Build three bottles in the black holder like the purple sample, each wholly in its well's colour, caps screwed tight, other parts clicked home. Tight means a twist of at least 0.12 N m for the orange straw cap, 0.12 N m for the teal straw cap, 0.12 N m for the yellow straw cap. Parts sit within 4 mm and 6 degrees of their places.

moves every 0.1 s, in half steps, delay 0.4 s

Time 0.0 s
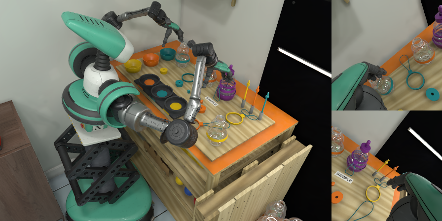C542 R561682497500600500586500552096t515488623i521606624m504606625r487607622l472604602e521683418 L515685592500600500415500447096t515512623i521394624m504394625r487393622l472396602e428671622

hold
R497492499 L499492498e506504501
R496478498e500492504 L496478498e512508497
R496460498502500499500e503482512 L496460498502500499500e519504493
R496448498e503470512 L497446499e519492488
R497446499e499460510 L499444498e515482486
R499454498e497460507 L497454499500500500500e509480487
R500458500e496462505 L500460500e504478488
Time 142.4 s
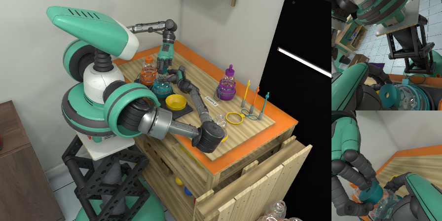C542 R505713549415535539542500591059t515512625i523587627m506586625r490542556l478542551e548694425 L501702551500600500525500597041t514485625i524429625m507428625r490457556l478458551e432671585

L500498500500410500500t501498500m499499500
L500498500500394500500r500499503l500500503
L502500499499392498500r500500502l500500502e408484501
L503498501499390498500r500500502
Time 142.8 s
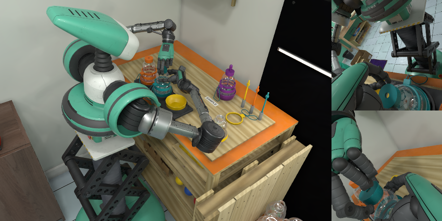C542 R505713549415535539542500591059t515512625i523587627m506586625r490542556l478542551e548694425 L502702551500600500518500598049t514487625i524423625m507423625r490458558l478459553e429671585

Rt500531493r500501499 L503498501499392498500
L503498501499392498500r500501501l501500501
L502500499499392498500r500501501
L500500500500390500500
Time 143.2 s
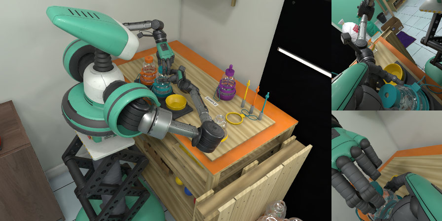C542 R505713550415535539542500591059t515512625i523587627m506586625r490542556l478542551e547694425 L502702551499600501449499586051t515486625i524421625m506420625r490459564l478460558e413670587

L501498502500390500500
L502498503500390500500e552490507
L502500503500392500500
L502500503500392500500
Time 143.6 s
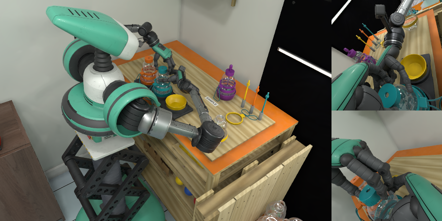C542 R505713550415535539542500591059t515512625i523587627m506586625r490543556l478542551e547694425 L502702551500600500404499528051t515486625i524421625m506420625r490460566l479461559e401667585

L501498502501398502500
L500498500503432501500
L500498500503470501500
L498500501
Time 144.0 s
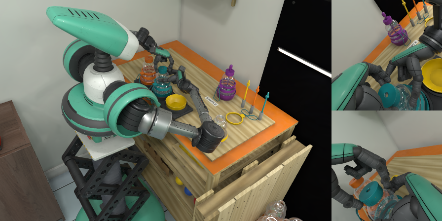C542 R504713550415535539542500591059t515512625i523587627m506586625r490543556l478542551e548694425 L502702552500600499411500454051t515486625i524421625m506420625r490460566l479461559e409665586

hold
hold
Lt500495500i500505500m500505500
hold
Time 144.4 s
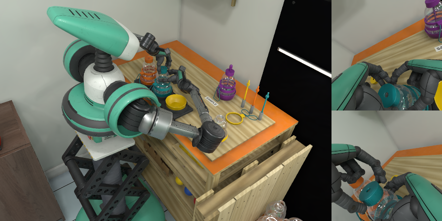C542 R505713549415534539542500591059t515512625i523587627m506586625r490543556l478542551e548694425 L503702552501600500443501418051t515486625i524421625m506420625r490460566l479461559e423665586

Lt500495500i500505500m500505500
Lt500501500i500505500m500505500
Li500505500m500505500
Li500505500m500501500
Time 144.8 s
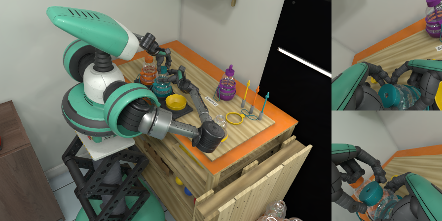C542 R505713550415535539542501591059t515512625i523587627m506586625r490543556l478542551e548694425 L503702552501600500444500417048t515485625i524422625m506422625r490460566l479461559e424665586

Li500506500
Lt500493499i499503499m500504499
Lt501479496i498508498m500510497r500499498l500500498
Lt502469492i498513496m500514495r500500497
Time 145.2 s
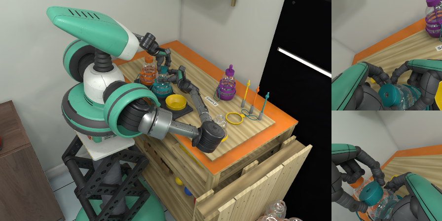C542 R505713550415535539542501591059t515512625i523587627m506586625r490543556l478542551e548694425 L502702552500600500444500417041t515484625i524428625m506427626r490460566l479461559e424665586

L499500498500508500500t502474494i498512497m500512496r500500497l501500497e488490500
L499502498500524500500r500500497e472492501
L499504498500550500500r500500497l501499498
L499506498499580503500t502474493i499514496m500513495r500500497l501500498
L499504498499600503500t502470492i499515496m500515495r500500497l500500498
L499502498500608500500t503467490i498517495m500516494l500500498
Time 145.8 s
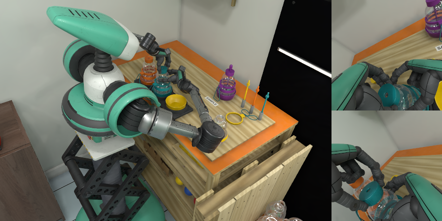C542 R505713550415535539542500591059t515512625i523587627m506586625r490543556l478542551e548694425 L503702552500600500443500418037t515482624i524431625m506429625r490460564l478461558e423665586

L498502497499610498500t503465490m499517494r500499497l500500498
L499502498499610498500l500499498
L499502498497610499500
L500502500497608499500
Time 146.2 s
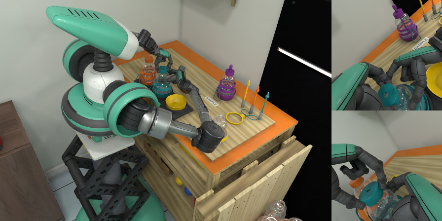C542 R504713549415535539542500591059t515512625i523587627m506586625r490543556l478542551e547694425 L502702552499600500415499447037t515482624i524431625m506429625r490460560l479460555e410665586

L500502500499608498500r500499499l500499499e542508507
L499502498499610498500
L499502498500610500500
L499502498498610501500t502465489r499498499
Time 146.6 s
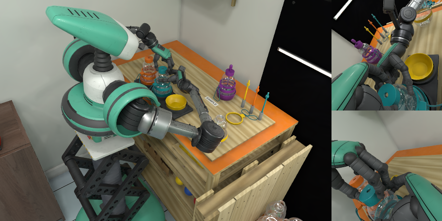C542 R504713549415535539542500591059t515512625i523587627m506586625r490543556l478542551e547694425 L502702551499600501402499520036t515482624i524431625m505430625r490459557l478460552e401667585

L499502498498610501500e597508496
L499502498498612501500
L500502500500588500500
L500502500500548500500
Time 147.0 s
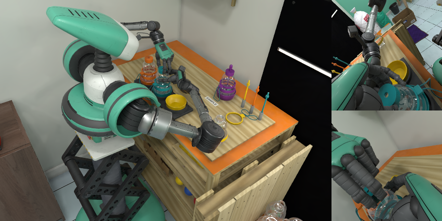C542 R505713549415535539542501591059t515512625i523587627m506586625r490543556l478542551e548694425 L502702551500600501450499586036t516482624i524431625m505430625r490458556l478459551e412669587

L499502498
hold
hold
Lt501465489
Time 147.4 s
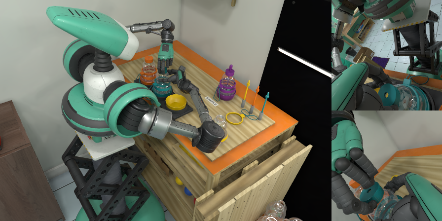C542 R505713549415535539542500591059t515512624i523587627m506586625r490543556l478542551e548694425 L501702551501600500518500598036t516482624i524431625m505430625r490457556l478458551e430671585

hold
Lt500473493i498513496m501512496
L502500499t500491499i499505499m500504499
Lt500501500i500499500m499500500
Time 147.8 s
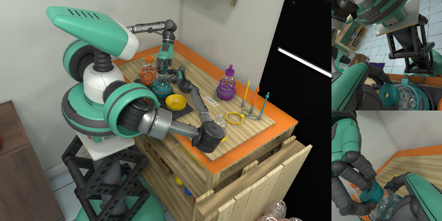C542 R505713549415535539542500591059t515512624i523587627m506586625r490543556l478542551e548694425 L501702551501600500525500597036t516482624i524431625m505430625r490457556l478458551e431671585

Lt500501500i500499500m499499500
Lt500501500i500498500m500498500
Lt500501500i500498500m500498500
L500500500500498500500t500504500i500493500m500495500r500501501l500501501
L499498498500484500500t499504500i500492500m501493500r500501502
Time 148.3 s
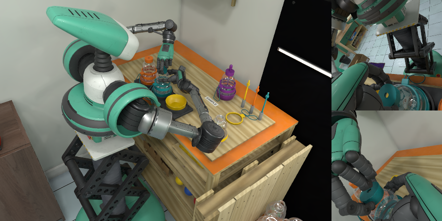C542 R505713549415535539542500591059t515512624i523587627m506586625r490543556l478542551e548694425 L501702551501600500525500597039t516484625i524430625m505429625r490457556l478458551e432671585

L499498498500466500500t499501500r500502506l501502505
L500498500500438500500t499499500r500501504l501501504e444494509
L500498500500414500500t500498500r500501507l501502503
L501498502500402500500t500498500l501500504
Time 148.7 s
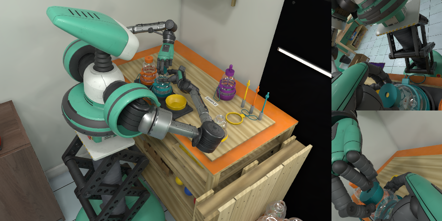C542 R505713549415535539542501591059t515512624i523587627m506586625r490543556l478542551e548694425 L501703551500600500524500597045t516486625i524427625m505426625r490457556l478459551e432671585

L502500499498398501500r500501503
L503498501499398498500r500500502
L503498501499398498500l500500501e427480494
L502498499500398500500
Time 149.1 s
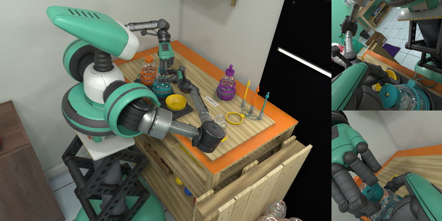C542 R505713549415535539542501591059t515512624i523587627m506586625r490543556l478542551e548694425 L502702551500600501486499599051t515487625i524421625m506421625r490459562l478461556e422670586

Ri498492501m501476494 L502498499500398500500
L500500500500398500500
L501500502499404498500
L501498502501436497500
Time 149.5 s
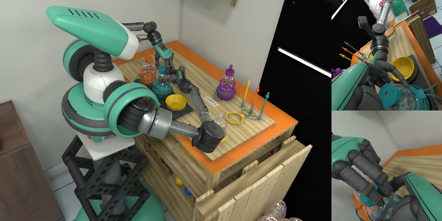C542 R505713550415535539542501591059t515512624i523587627m506586625r490543556l478542551e547694425 L502702551500600500419499559050t515486625i524421625m506420625r490460566l479461559e406668586

L503498501
hold
hold
hold
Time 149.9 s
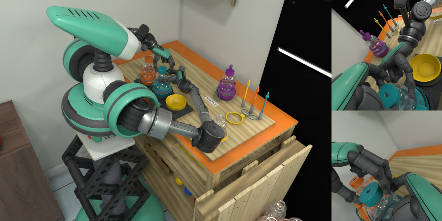C542 R505713549415535539542501591059t515512624i522586628m507586625r490543556l478542551e547694425 L502702551500600500400500495050t515486625i524421625m506420625r490459566l479461559e401666585

Lt500495500i499505500m500505500
hold
Lt499500500i500505500m500505500
Lt500501500i500505500m500505500
Li500505500m500505500
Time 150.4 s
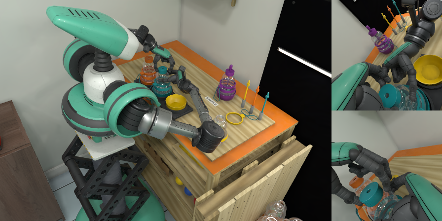C542 R505713549415535539542501591059t515512624i522586628m507586625r490543556l478542551e548694425 L503702551500600501400500490050t515486625i524421625m506421625r490459566l479461559e402666585

Li500505500m500505500
Li500505500m500501500
Li500505500
Lt500491499i500503499m500504499
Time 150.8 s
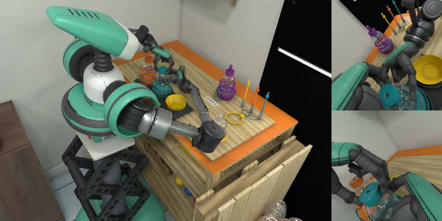C542 R505713549415535539542501591059t515512624i522586628m507586625r490543556l478542551e548694425 L503702551500600501400500490042t515485625i524428625m506428625r490459566l479461559e402666585

Lt501477495i499508497m500511496r500500497l500500498
Lt502472493i498512496m500513495l501500497
Lt502473494r500500497
L500500500500508500500t502473493i498514496m500514495r500500497l501499497
L500502500500522500500t502472493r500500497
L499504498498548501500t502471493m500515495r500500497l500500498
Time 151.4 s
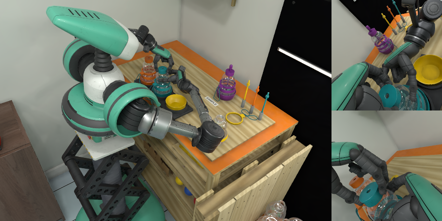C542 R505713550415535539542501591059t515512624i522586628m507586625r490543556l478542551e548694425 L503702551500600501400500490038t515484624i524432625m506430625r490459565l478461559e402666585

L497504499498576501500i498515496r500499497l500500498
L497502499500594500500t502467491i498517495m500517494l500499498
L499502498500602500500t502464489i498518494m499518493r500499497l500499498e529504505
L499502498500604500500t501463489l500499498
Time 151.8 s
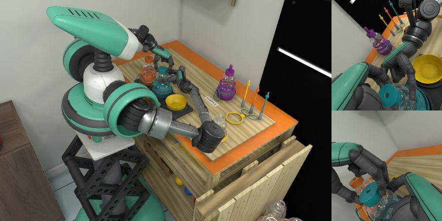C542 R505713549415535539542501591059t515512624i522586628m507586625r490543556l478542551e548694425 L503702551500600501400500497037t516483624i524432625m506431625r490460561l479460555e402666585

L497502499500604500500r500499498
Rt501532493i500493500m499476494 L496502498498590501500t498463489l500499499
R500498500500500500500 L502498499500476500500t493465489r500499499
Lt489466489i497519494
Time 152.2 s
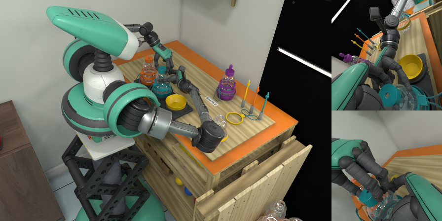C542 R504713550415535539542501591059t515512625i522586628m507586625r490543556l478542551e547694425 L502702551500600501415499553036t518483624i524432625m506431625r490459558l478459552e403667586

hold
L499502503i497516495m501519493
hold
hold
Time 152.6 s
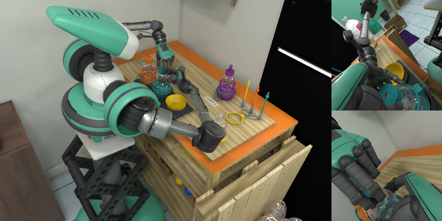C542 R505714550415534540543501590059t516511625i523586628m506585625r490543556l478542551e548693425 L503703551499600501443499582034t524481624i524433625m504433625r490458556l478458551e411669586

hold
hold
Rt498531493 L501500502500510500500
L501500502500520500500
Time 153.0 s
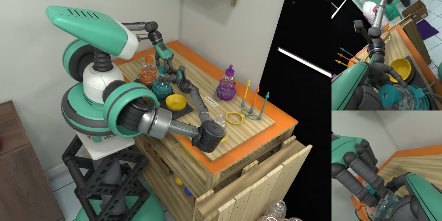C542 R505713550415534540543501590059t516512625i523586628m506585625r490543556l478542551e548693425 L502702551500600501431499572035t517482624i524433625m505431625r490458556l478458551e407668586

L500502500500524500500
L500500500500524500500
R500500500500500500500 L500498500500494500500t493465489i497517495
L500498500500486500500
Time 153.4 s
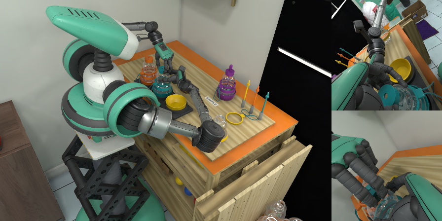C542 R505713550415535540543501590059t516512625i523586628m506585625r490543556l478542551e548693425 L502702551500600501432499574035t517482624i524433625m505431626r490458556l478458551e408668586

hold
L500500500
hold
Rt498521497i500495500m500484497 Lt495476494i499511497m501512495
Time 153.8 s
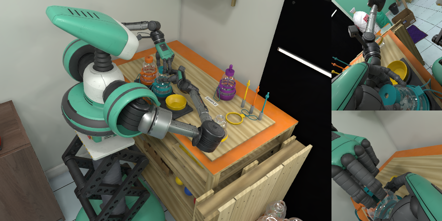C542 R505713550415534541544501590059t516512625i523586628m506585625r490543556l478542551e548693425 L502702551500600501440499580035t520482624i524433625m505432625r490458556l478458551e410669586

R500498500t499505500i500499500m500496500 L500498500t498494499i500503499m500503499
Rt500499500i500501500m500501500 Lt500501500i500499500m500499500
Rt500499500i500502501m500501500 Lt500501500i499499500m500499500
Rt500499500i500502501m500501500 L500498500t499501500i499498500m500498500
Rt500499500i500502500m500501500 Lt499502500i500498500m500498500
R502496496t499493499i500507499m500506500r500499502l500499501 L500494500t498505500i500491500m500493500r500501502l500501501
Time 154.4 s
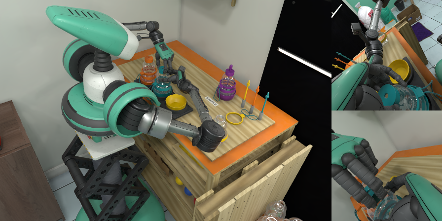C542 R505713550416534541544501590060t516510625i523587628m506586625r490543556l478542551e548693425 L502702551500600501436499577036t518483624i525432625m505430626r490458556l478458551e409669586

R515490490t499482498i500511497m501513500r500498506l500498504 L500480500t497509500i500487500m501489500r500503503l501503503
R531482485t499481498i501513497m501516500r500499504l500499503 L504466502500498500500t498511500i500484500m501486500r500502506l500501504
R547472477t499488499i501511497m500510500l501499506 L521460511500494500500t499506500l500501503
R560466464498500497500t500497500r500498503l501499504 L539472528500488500500t499502500r500500503l500499504
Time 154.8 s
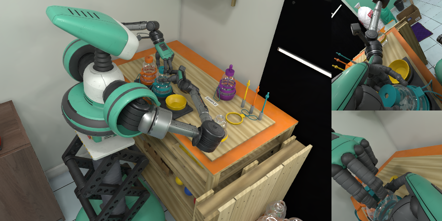C542 R505713550415534540543501590067t516507625i523589629m506589625r490543556l478542551e548693425 L502702551500600501437499577042t518486625i524429626m505427626r490458556l478458551e409669586

R567466441492500484500i500504499r500498504l501499504 L556504552500480500500t499499500r500500502l501501504
R569470421487500468500 L554536575500474500500r500500502l501501504
R566474409483498461500r500500502l500500501e508428422 L531558591500472500500r500500502e497510499
R561478405482498460500i500501500 L506564600500472500500r500500502
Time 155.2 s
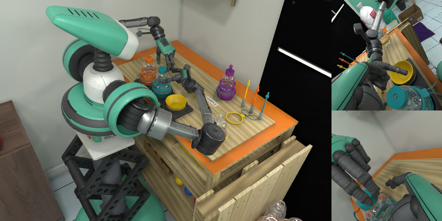C542 R510710547415535540543501590096t515488623i524601626m507604625r490541560l478540556e548693421 L503697552500600501435499576067t516496625i524413626m506413626r490460562l478460555e411667586

R559480402481498458500r500501501 L487564603501470497500
R559482402481500458500r500501501 L477564602501470497500
R560482403481498458500 L472564602502470499500
R560482403481498458500i500501500 L472564602500472500500r500500501
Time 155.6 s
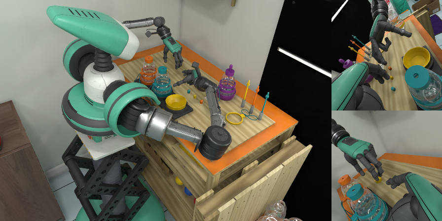C542 R526704530425555536544500590096t515489623i524605624m506605625r490539565l479539560e549683408 L513703568499600500423499563068t515495625i524412626m506412626r490460565l479461559e416669587

R560482403481498458500i500499500 L471564601500472500500
R560484403481500458500i500499500 L472562595500472500500
R558484404480500456500 L475560584502474499500e486506497
R558484404480498456500i500501500 L479554568502480499500
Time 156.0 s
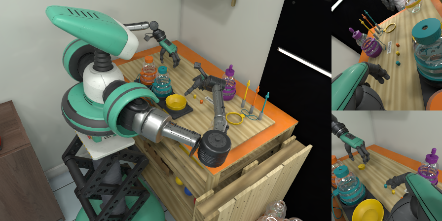C542 R537702513441576529544499590096t515489623i524604625m506605625r490540566l479539560e546673393 L509714586500600500412500548068t515495625i524412626m506412626r490460565l479461560e408672586

R558486404479498459500 L487542543
R557490407480500461500 L494532520501496502500
R553494415482500464500 L500516507
R543500430486500471500
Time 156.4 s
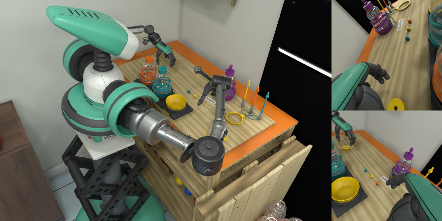C542 R552698490470594516543498590096t515489623i524604625m506605625r490540566l479539560e539667380 L503729607500600500404500529068t515495625i524412626m506412626r490460566l479461560e405674585

R530510453492500484500
R516516473
hold
hold
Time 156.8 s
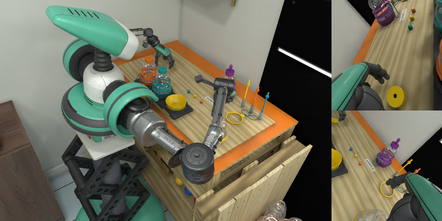C542 R564697472496600504543498590096t515489623i524604625m506605625r490540566l479539560e530664370 L502734612500600500403500526068t515495625i524412626m506412626r490460566l479461560e405676585

hold
R500500500
Rt500504501i500499500m500499500
R498512501499498498500t500508501i500495501m500495500
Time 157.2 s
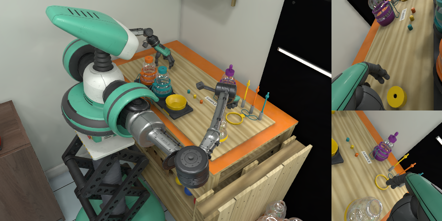C542 R567699467500600502542498591096t515489623i524604625m506605625r490540566l479539560e526663366 L502734612500600500403500526068t515495625i524412626m506412626r490460566l479461560e405676585

R496526500i500495500
R496534500t500505500i500495500m500495500
R497532499498500501500t500504500i500496500m500495500
R497526499t499504500i500495500m500495500
R498520501t499505500i500495500m500495500
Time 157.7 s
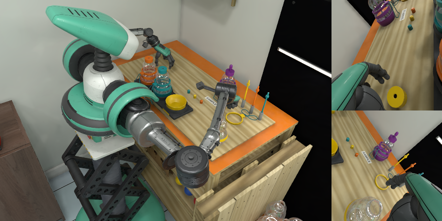C542 R567700467501600501542499591094t515493624i523602625m506603625r490540566l479539560e526663366 L502734612500600500403500526068t515495625i524412626m506412626r490460566l479461560e405676585

R500512500t500505500i500495500m500495500
Rt500505500i500495500m500495500
Rt500504500i500495500m500495500
Rt500504500i500495500m500495500
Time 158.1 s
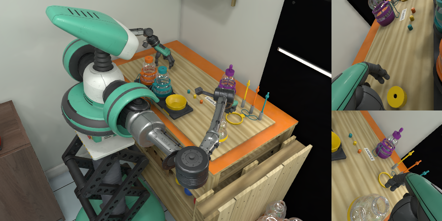C542 R567706467500600500542500591081t515500624i523595625m506596625r490540566l479539560e526663366 L502734612500600500403500526068t515495625i524412626m506412626r490460566l479461560e405676585

Rt500504500i500495500m500495500
Rt500504500i500495500m500495500
Rt500504500i500495500m500495500
Rt500504500i500495500m500495500
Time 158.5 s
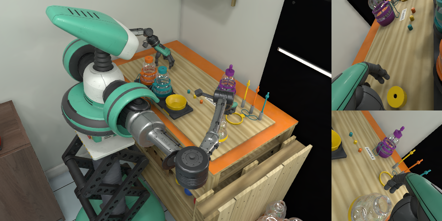C542 R567708467501600500542500591070t515505624i523589625m506591625r490540566l479539560e526663366 L502734612500600500403500526068t515495625i524412626m506412626r490460566l479461560e405676585

Rt500504500i500495500m500495500
Rt500504500i500495500m500495500
Rt500504500i500495500m500495500
Rt500504500i500495500m501495500
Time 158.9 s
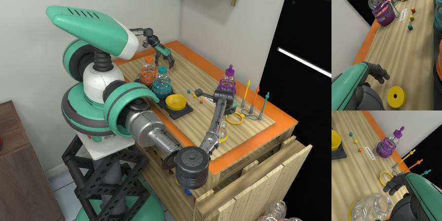C542 R567708467501600500542500591057t515510624i523582625m506583625r490540566l479539560e526663366 L502734612500600500403500526068t515495625i524412626m506412626r490460566l479461560e405676585

Rt500504500i500495500m501495500
Rt500504500i500495500m500495500
Rt500504500i500495500m500495500
Rt500505500i500495500m500495500
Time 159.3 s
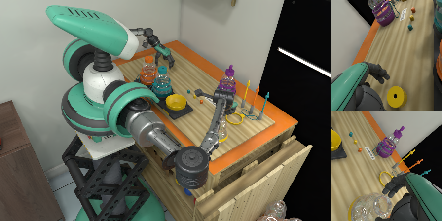C542 R567708467501600500542500591047t515515624i523576625m506578625r490540566l479539560e526663366 L502734612500600500403500526068t515495625i524412626m506412626r490460566l479461560e405676585

Rt500505500i500495500m500495500
Rt500500499i501500500m500495500
Rt500503499i500498499m500499499
Rt502518496i499491497m500494497r500500499l500500498
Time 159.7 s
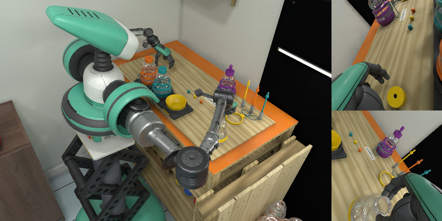C542 R567708467501600500542500591035t515520624i523569625m506570625r490540566l479539560e526663366 L502734612500600500403500526068t515495625i524412626m506412626r490460566l479461560e405676585

Rt503529492i498487496m499490495r500500497l501500497
Rm499489496
Ri498486496r500500497l501501497
Rt502526492m500489496r500500497
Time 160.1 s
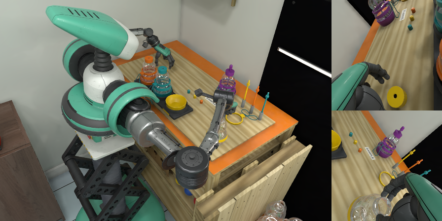C542 R567708467501600500542500591032t515520624i524568626m507566626r490540566l479539560e526663366 L502734612500600500403500526068t515495625i524412626m506412626r490460566l479461560e405676585

Rm500488496r500500497l500500498
Rt502527492i498485496r500500497l500500498
Rt502528491m500487495l500500498
R498494501t503529490i498484495r500501497l500501498
